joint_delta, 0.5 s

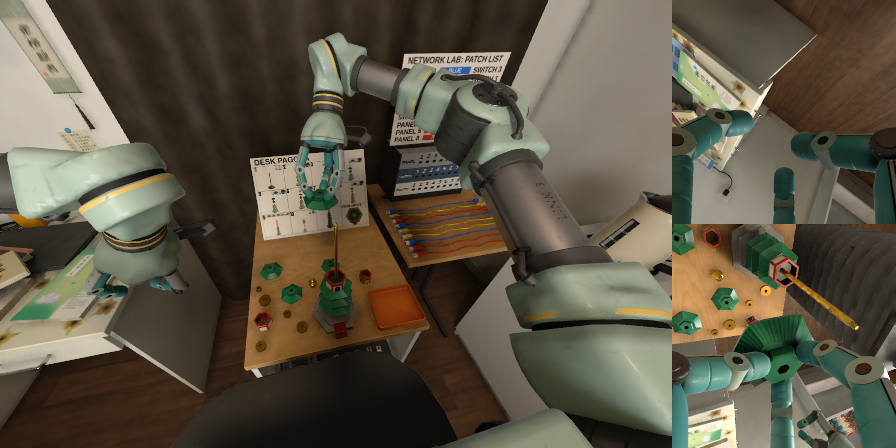R joints 109 17 -96 59 -100 140 22, 507 -86 354, -42 21 -88, -79 39 47, 25, tips 0 -20 134, 18 9 149, -19 9 149. L joints 120 36 -104 132 -132 131 -78, 406 236 289, 26 43 -87, -44 -75 -50, 41, tips 0 14 133, 31 -18 147, -31 -17 147. Torso joints 330. Base. Camera 109 -20 613, 73 -18 -66, -24 -97 0

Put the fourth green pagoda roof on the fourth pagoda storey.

R536540513697512541406485t500501499i492498497m508498497 L499500499498500499499499t500499500i500500500m500500500 B500500500
